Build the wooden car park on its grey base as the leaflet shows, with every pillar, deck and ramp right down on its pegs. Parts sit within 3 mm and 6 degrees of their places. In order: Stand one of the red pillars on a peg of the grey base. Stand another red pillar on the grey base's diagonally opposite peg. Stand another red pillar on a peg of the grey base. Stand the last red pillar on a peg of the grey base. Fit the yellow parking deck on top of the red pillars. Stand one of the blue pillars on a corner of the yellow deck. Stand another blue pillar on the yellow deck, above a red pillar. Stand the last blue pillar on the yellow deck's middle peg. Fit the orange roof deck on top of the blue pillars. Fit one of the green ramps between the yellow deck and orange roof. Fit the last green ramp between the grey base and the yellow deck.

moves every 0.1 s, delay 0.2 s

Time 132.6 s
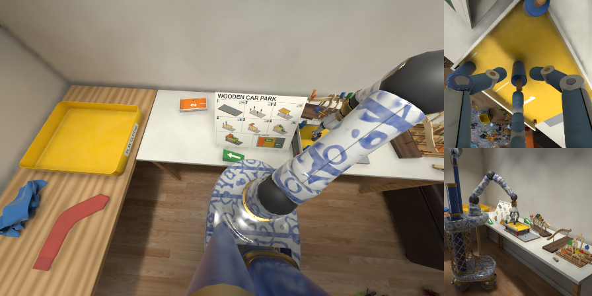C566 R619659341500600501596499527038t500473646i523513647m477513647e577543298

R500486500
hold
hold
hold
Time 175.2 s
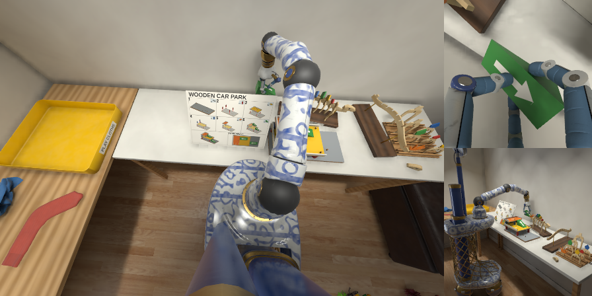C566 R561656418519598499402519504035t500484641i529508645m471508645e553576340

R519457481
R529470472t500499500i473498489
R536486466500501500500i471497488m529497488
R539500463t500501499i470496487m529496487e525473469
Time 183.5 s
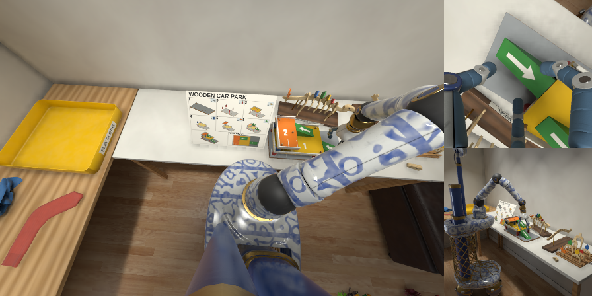C566 R643664331524597498403524507068t500458646i537521646m463521647e590549289

R500482500
R501489500
hold
hold
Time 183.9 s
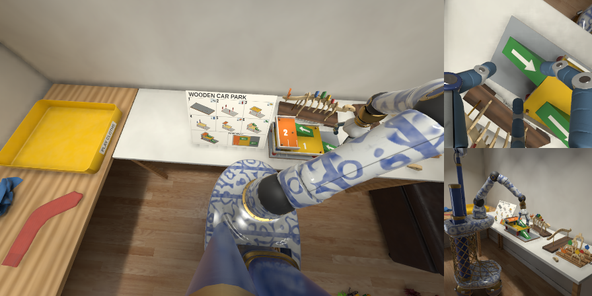C566 R643655331523597498403524508068t500458646i537521646m463521647e586544286

hold
hold
hold
hold
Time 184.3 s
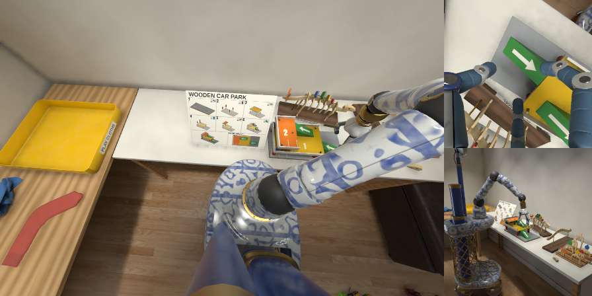C566 R643655331523597497403523508068t500458646i537521646m463521647e586544285

hold
hold
hold
hold
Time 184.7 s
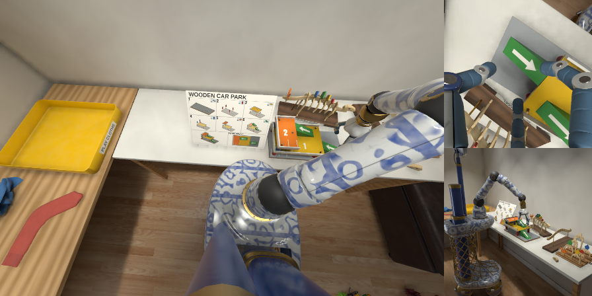C566 R643655331523597497403523508068t500458646i537521646m463521647e586544285

done
